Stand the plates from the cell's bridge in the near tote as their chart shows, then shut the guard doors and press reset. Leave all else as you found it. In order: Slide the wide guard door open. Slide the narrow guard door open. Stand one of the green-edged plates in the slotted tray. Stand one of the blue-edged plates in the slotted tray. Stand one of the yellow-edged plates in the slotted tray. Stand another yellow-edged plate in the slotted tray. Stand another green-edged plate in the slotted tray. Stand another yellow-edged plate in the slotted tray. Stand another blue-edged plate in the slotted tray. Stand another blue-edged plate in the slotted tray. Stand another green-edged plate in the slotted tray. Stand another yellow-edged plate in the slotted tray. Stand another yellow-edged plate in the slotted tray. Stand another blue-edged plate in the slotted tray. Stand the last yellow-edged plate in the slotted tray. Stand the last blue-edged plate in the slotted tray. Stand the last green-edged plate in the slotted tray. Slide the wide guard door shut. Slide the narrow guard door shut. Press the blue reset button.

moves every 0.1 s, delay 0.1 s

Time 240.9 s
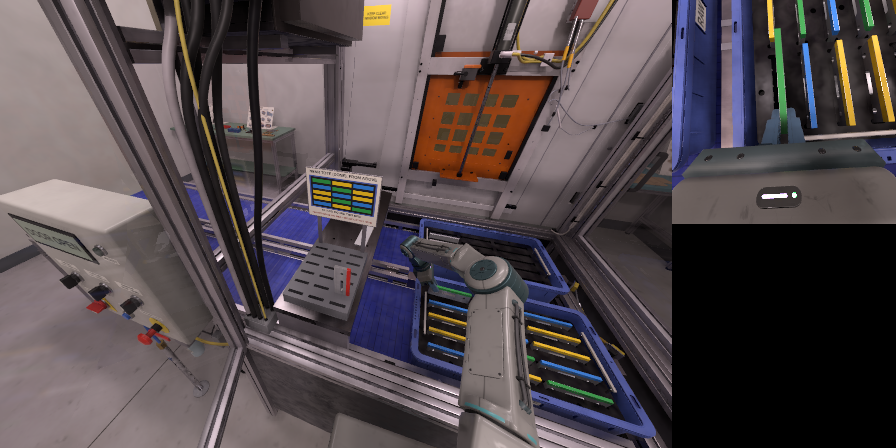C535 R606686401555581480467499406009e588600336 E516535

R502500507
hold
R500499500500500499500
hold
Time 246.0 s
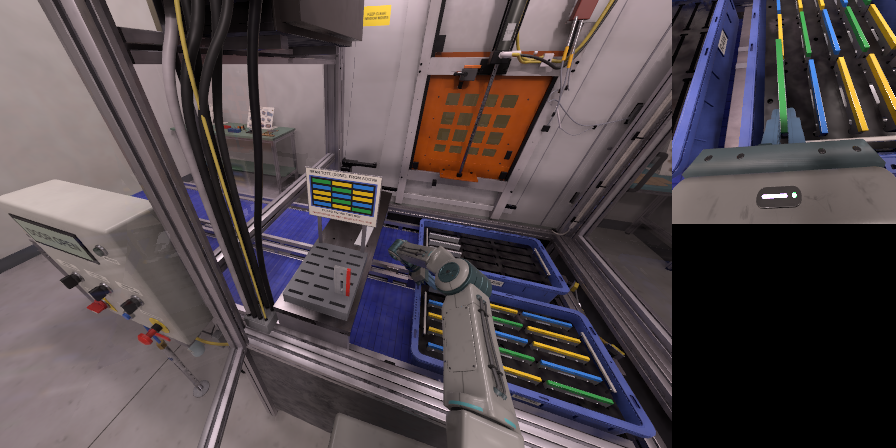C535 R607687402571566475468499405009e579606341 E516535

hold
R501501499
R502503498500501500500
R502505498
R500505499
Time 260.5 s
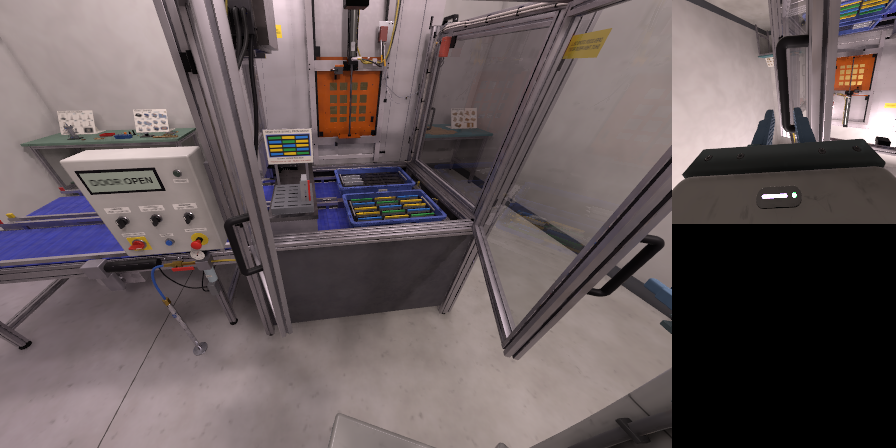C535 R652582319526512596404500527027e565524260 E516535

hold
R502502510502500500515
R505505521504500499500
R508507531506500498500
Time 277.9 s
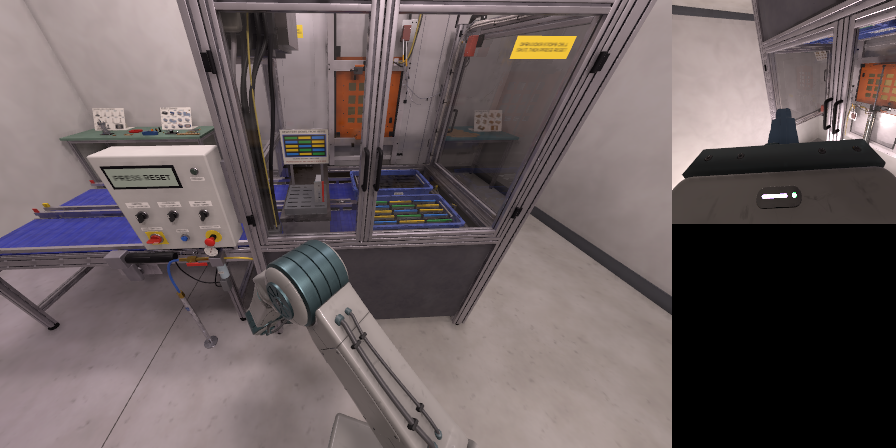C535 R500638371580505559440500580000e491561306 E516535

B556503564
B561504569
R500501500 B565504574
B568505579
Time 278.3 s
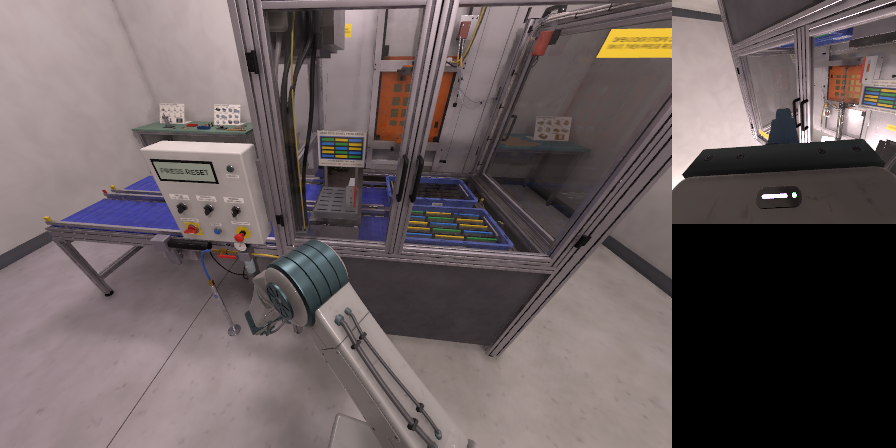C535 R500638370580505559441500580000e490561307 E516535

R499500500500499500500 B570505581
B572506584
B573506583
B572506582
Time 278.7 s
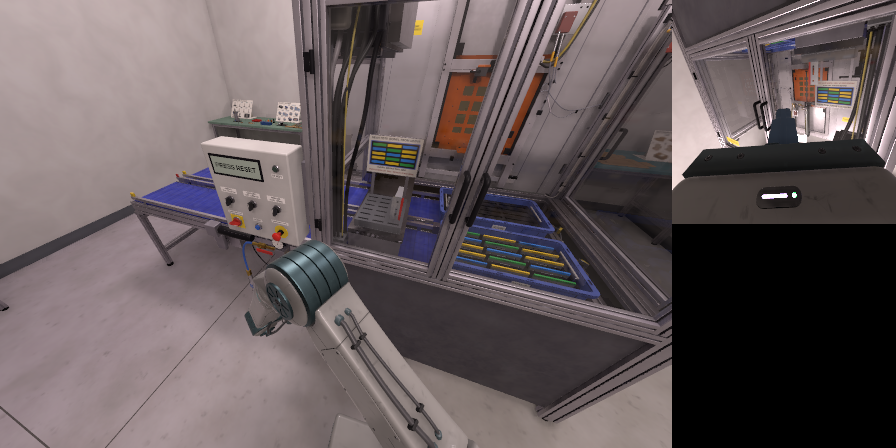C535 R500638370580505560440500580000e490561307 E516535

B570506579
B568505577
B565505572
B561504568
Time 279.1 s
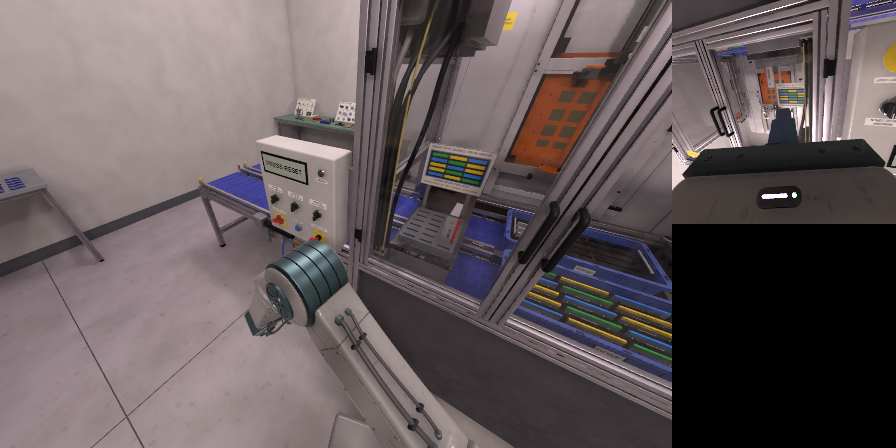C535 R500638370580505560440500580000e490561307 E516535

B555504563
B549503555
B542503547
R501500500 B535502539
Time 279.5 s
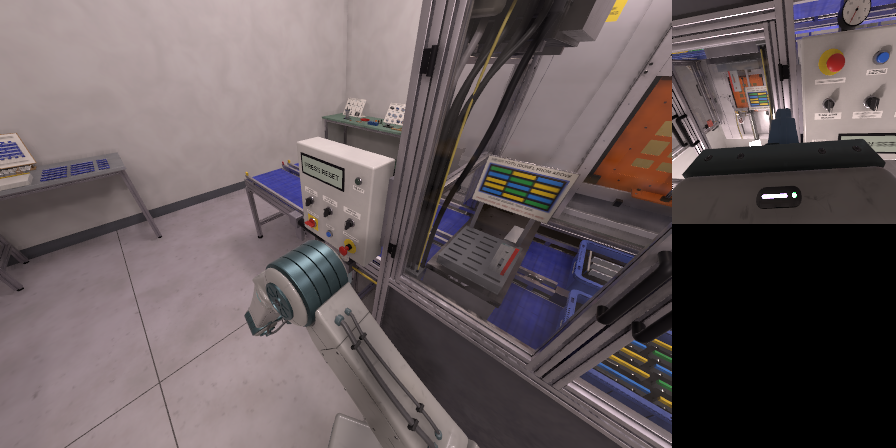C535 R500638370580505560440500580000e491561305 E516535

B528502531
R501499499500501500500 B520501520
B511501511
R501499500
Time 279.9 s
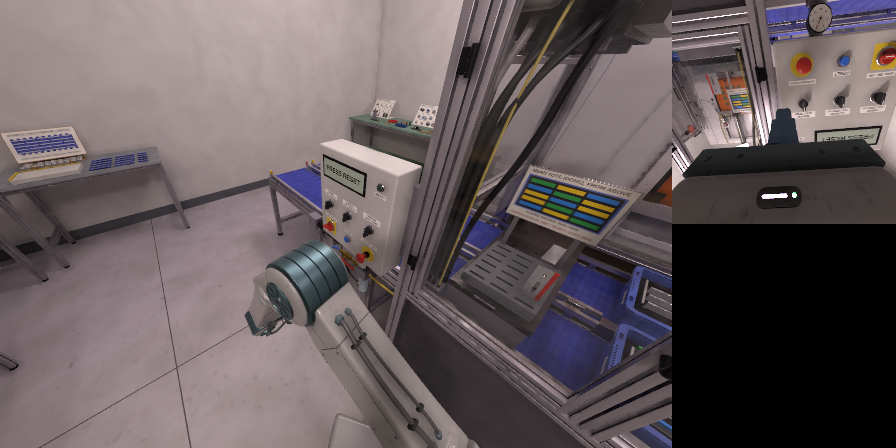C535 R500638370580505559441500580000e491561305 E516535

hold
hold
hold
R501500500
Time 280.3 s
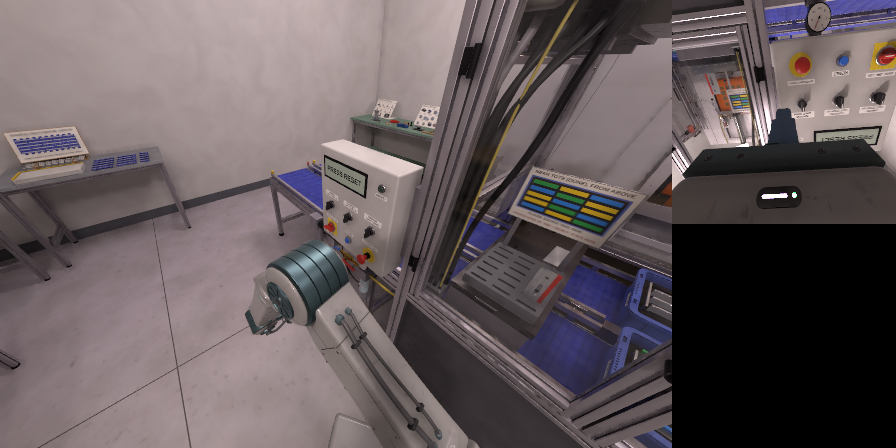C535 R500638371580505559441500580000e491561305 E516535

hold
hold
R500500500
hold
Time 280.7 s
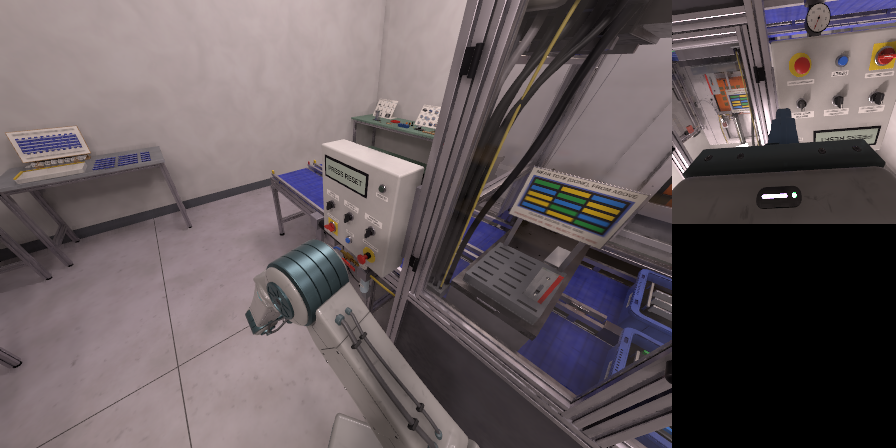C535 R500638371580505559441500580000e491561305 E516535

hold
R498504519
R496508540500499500500
R495512557
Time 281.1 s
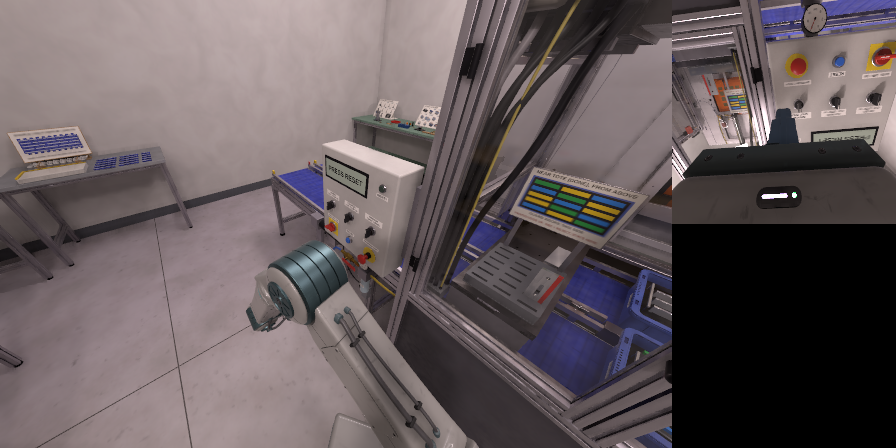C535 R500639376580505559441500580000e491563307 E516535

R494513564500498500500
R494513568
R495514569500498500500
R500513567500497500500
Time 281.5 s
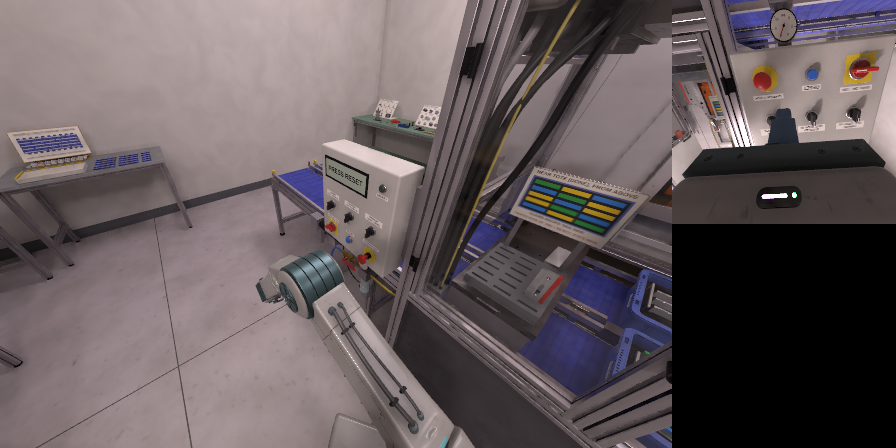C535 R497645402580505560440500580000e491577317 E516535

R508511562
R516507547
R518504530
R513501515
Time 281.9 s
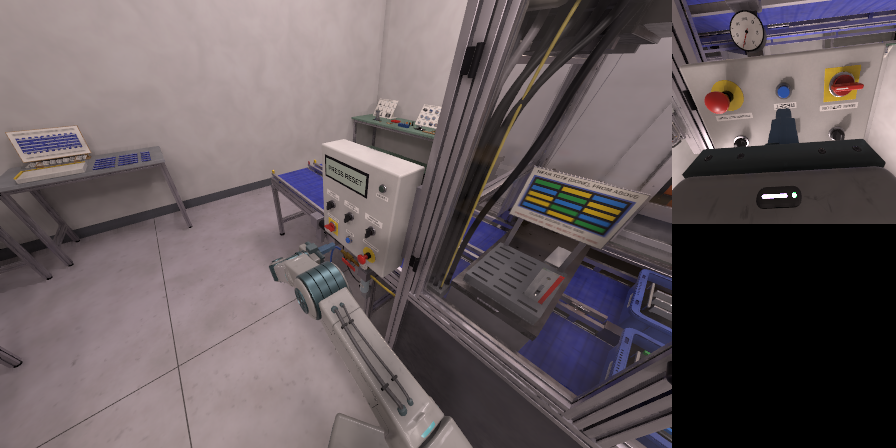C535 R502649425579505561439500579000e494595327 E516535

R506501507
hold
R501500501
hold
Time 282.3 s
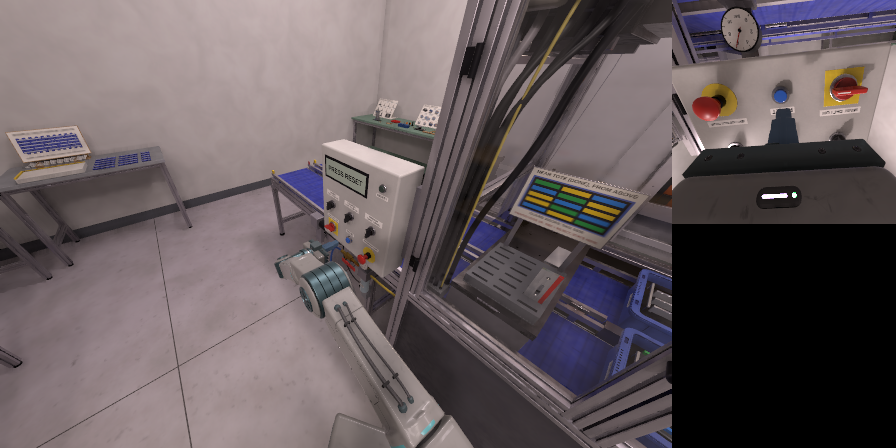C535 R504650428579505562438500579000e497597330 E516535

hold
hold
R510503505500499499500
R519507511499499498500
R522508513
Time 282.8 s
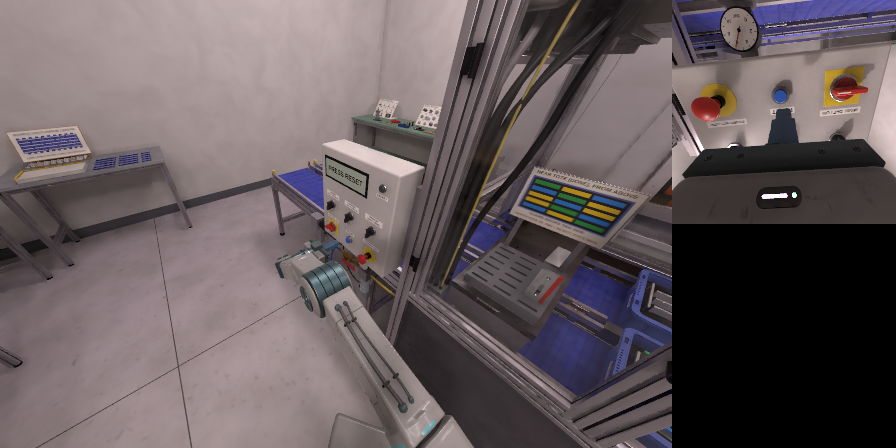C535 R506650429578505562438500578000e497596330 E516535

R517506511
R513503507
R510501506
R507500506
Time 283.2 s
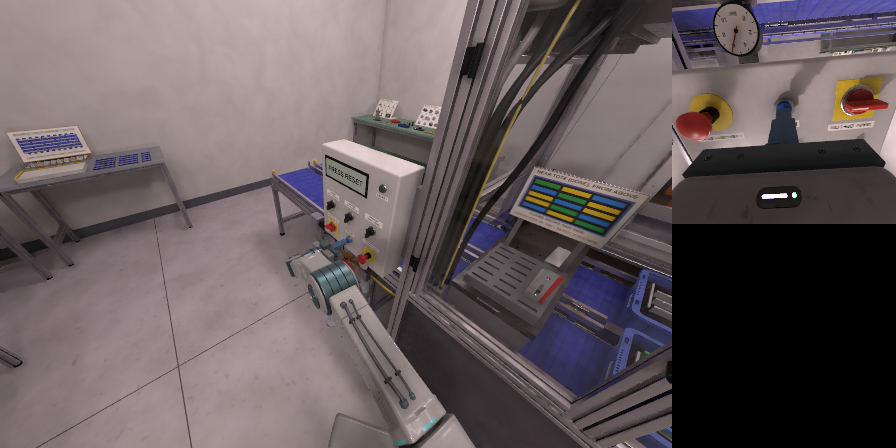C535 R513652433578505562438501578000e501599333 E516535

R506500505
R504500503
hold
R502500502
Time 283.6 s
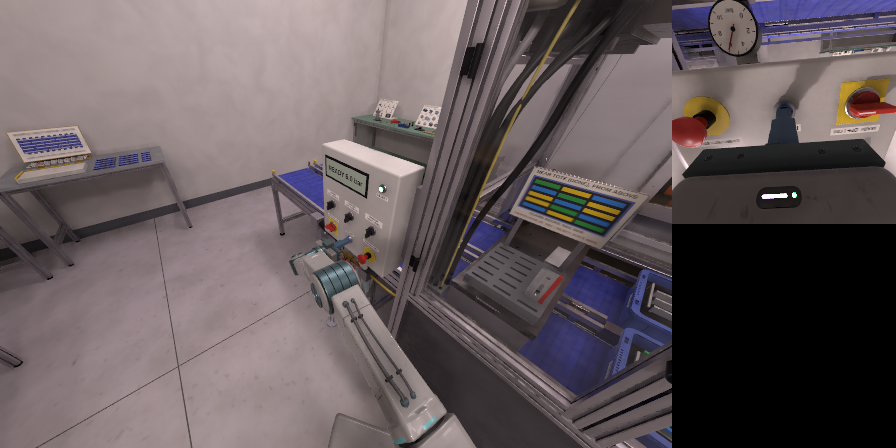C535 R516653435578505562438501578000e502599334 E516535

hold
hold
hold
R489500491
R477499480500499500513
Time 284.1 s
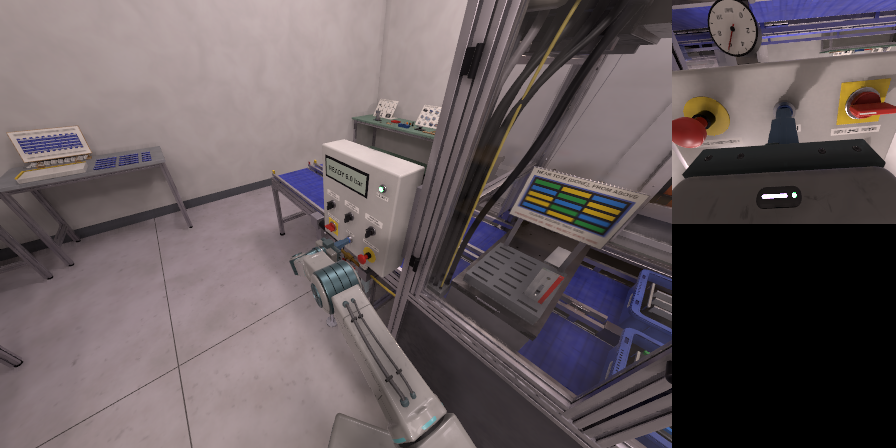C535 R516653435578505562438501578000e502600334 E516535

R469498470
R467497464500500500528
R468498462e480485481
R470498461499501500518e480486481
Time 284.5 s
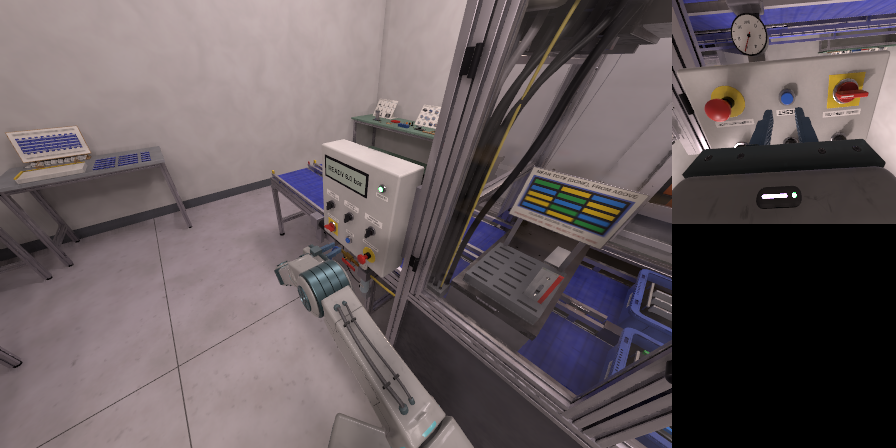C535 R501652420577505563437501577031e494593326 E516535

R471498460
R473498462500501500511
R477499468
R482499476
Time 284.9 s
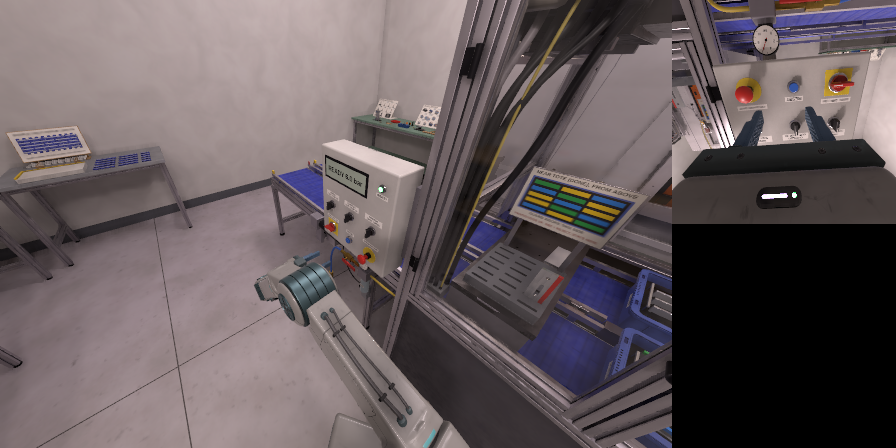C535 R490651406578505563437502578060e488589321 E516535

R490499487
hold
hold
R501500500
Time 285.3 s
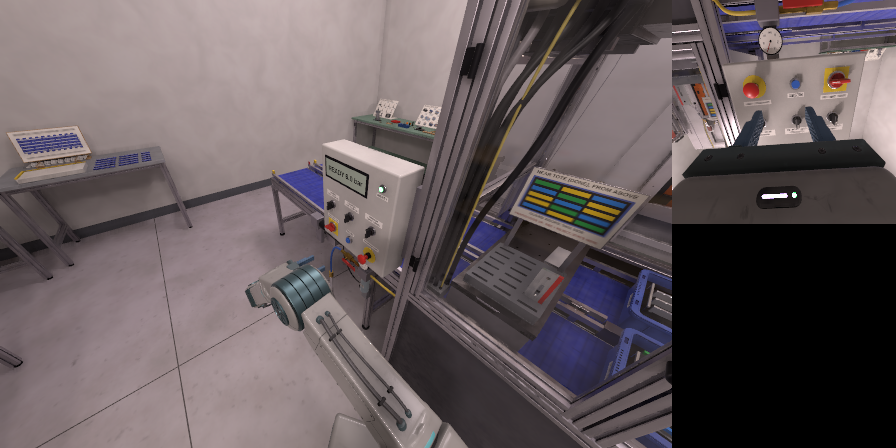C535 R487651401578504562437502578060e486587318 E516535

hold
hold
hold
hold
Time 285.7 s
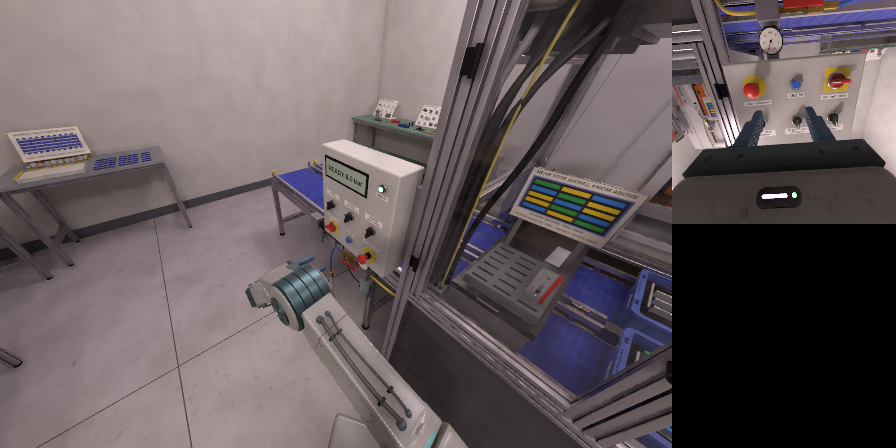C535 R487651401578504562438502578060e486587318 E516535

hold
hold
hold
hold
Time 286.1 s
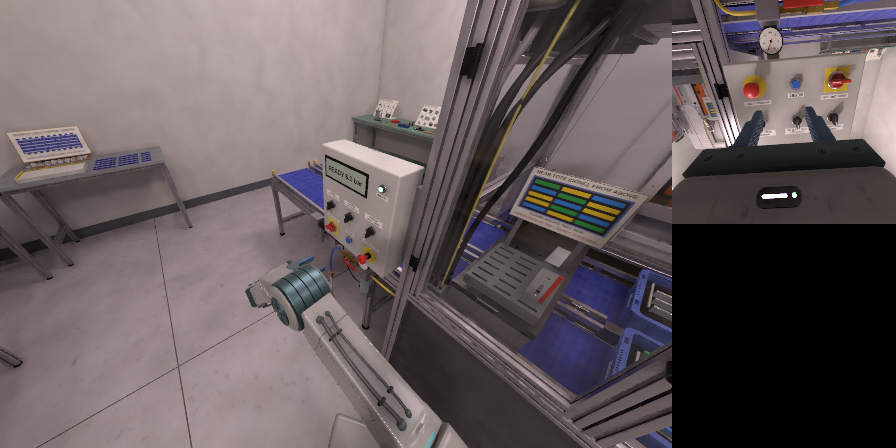C535 R487651401578504562438502578060e486587318 E516535

done
